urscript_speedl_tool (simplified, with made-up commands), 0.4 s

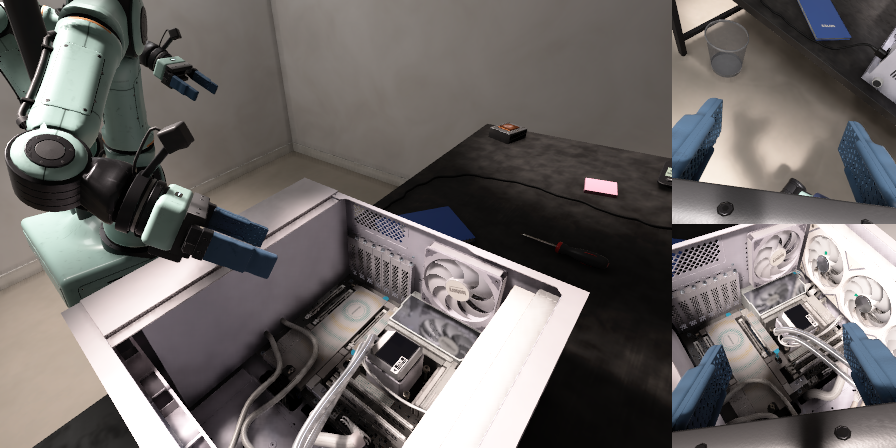R -116 275 348, 81 58 9, 30 -27 -92, 90. L -395 256 1049, 78 57 -24, -22 -12 -97, 94. Camera 570, -4 58 81, 100 8 0

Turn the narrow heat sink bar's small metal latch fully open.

right: speedl(in_tool([0.045, -0.024, 0.066, 0.27, -0.20, -0.35]), a=5)
right: rq_move(52)
left: speedl(in_tool([0.000, 0.000, 0.000, 0.00, 0.00, 0.00]), a=5)
left: rq_move(0)
